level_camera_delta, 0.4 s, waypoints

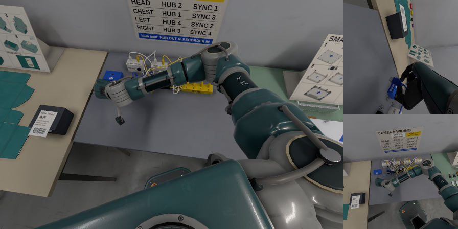R -272 577 378, 0 77 64, -100 -1 1, 5, tips 18 32 107, 18 59 109, 6 45 62, -10 44 55, -22 42 50. Base. Head -18 65. Camera 676, 0 91 41, 100 0 0

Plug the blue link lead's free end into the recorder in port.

R462486554533516498495t501515492i503485491m500500500r500500500l500500500 B500500500
